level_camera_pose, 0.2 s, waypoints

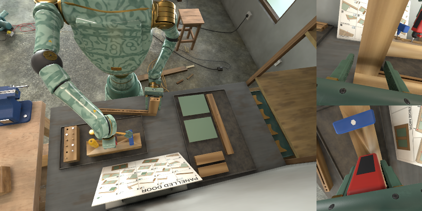R -132 797 187, -1 100 0, 15 1 -99, 47. L 67 889 403, -2 14 -99, -100 0 2, 64. Base. Camera 961, 10 90 43, 99 -11 0
R467699297499600500515501401047 L517722351498514401400500502064 B500500500

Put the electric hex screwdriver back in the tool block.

R467699297499600501515501401066 L517721358497513401400503504064
